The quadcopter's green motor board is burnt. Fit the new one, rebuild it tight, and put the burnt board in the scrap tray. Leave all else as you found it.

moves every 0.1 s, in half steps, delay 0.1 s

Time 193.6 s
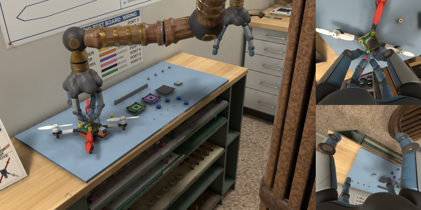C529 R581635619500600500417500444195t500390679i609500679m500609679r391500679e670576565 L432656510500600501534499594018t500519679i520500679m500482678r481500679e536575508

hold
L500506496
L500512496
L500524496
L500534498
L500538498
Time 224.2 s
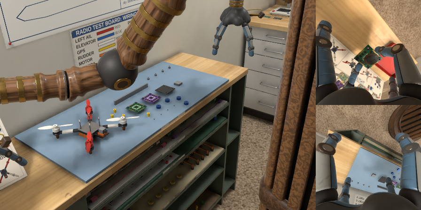C529 R581635619500600500417500444195t500390679i609500679m500609679r391500679e670576565 L374658418502600501576499435062t500540679i630500670m500459679r371500670e472589456

L446498407e432458451
L450498413e438458450
L455498421
L464498436
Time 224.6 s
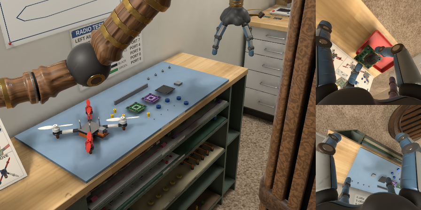C529 R581634618500600500417500444195t500390679i609500679m500609679r391500679e670576565 L361659396502600501575499434062t500540679i630500670m500459679r371500670e453578441

L472496451
L483496468
L490494481
hold
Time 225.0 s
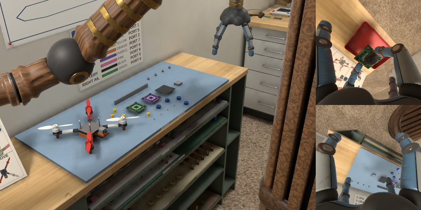C529 R581634618500600500417500444195t500390679i609500679m500609679r391500679e670576565 L356659388501600501576499434062t500540679i630500670m500459679r371500670e448573434

L500496500
L502498500500500502500
hold
hold
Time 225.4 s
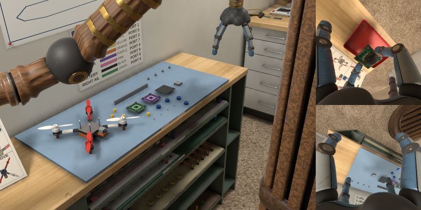C529 R581635618500600500417500444195t500390679i609500679m500609679r391500679e670576565 L356659388501600500576500434062t500540679i630500670m500459679r371500670e448573434

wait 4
L506494503
hold
hold
hold
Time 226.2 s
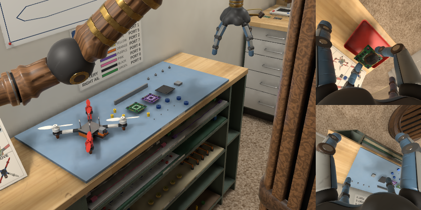C529 R581634618500600500417500444195t500390679i609500679m500609679r391500679e670576565 L356658388500600500576500434062t500540679i630500670m500459679r371500670e448574435

L504502498
L504510496500498500500
L507520493500496500500
L507528491500494500500
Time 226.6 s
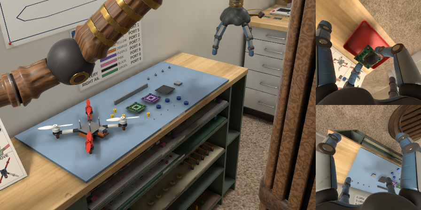C529 R581634618500600500417500444195t500390679i609500679m500609679r391500679e670576565 L357660388501600500576500435062t500540679i630500670m500459679r371500670e448574434

L509540491
L509546491500498502500
L507546495500498502500
L504544498
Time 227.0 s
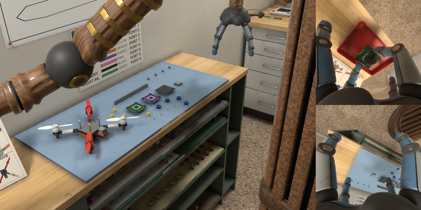C529 R581634618500600500417500444195t500390679i609500679m500609679r391500679e670576565 L358670386501600500578500437062t500540679i630500670m500459679r371500670e448574430

L504536500
L504526498t500497499m500504499
L502516500t500499500m500501500
L502508500t500501500m500499500
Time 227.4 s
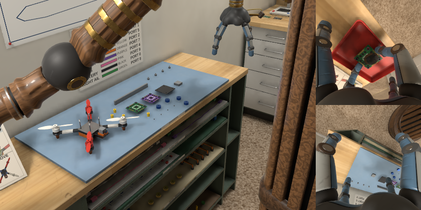C529 R581634618500600500417500444195t500390679i609500679m500609679r391500679e670576565 L358678386501600500578500438063t500541679i630500670m500458679r371500670e448574426

L502502498t500502500m500499500
Lt500502500m500498500
Lt500502500m500498500
Lt500503500i505500496m500497500r495500497
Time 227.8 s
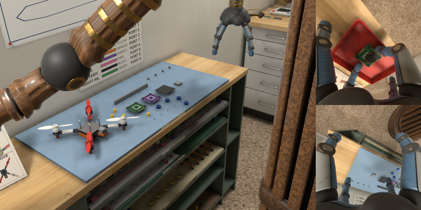C529 R581634618500600500417500444195t500390679i609500679m500609679r391500679e670576565 L358679386500600500578500438067t500543679i630500670m500457679r371500670e447573425

Li510500493r489500493
Li510500493r490500493
L504494500t500502500
L504492500t500503500m500499500r497500498
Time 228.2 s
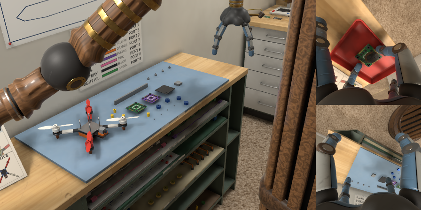C529 R581634618500600500417500444195t500390679i609500679m500609679r391500679e670576565 L358679386500600500578500438069t500544679i639500663m500455679r361500663e447573425

L502484500r496500497
L502476498t500501500r494500495
L504462498t500499500i502500498r495500496
L504448500t500499500i504500497r495500496e499500528
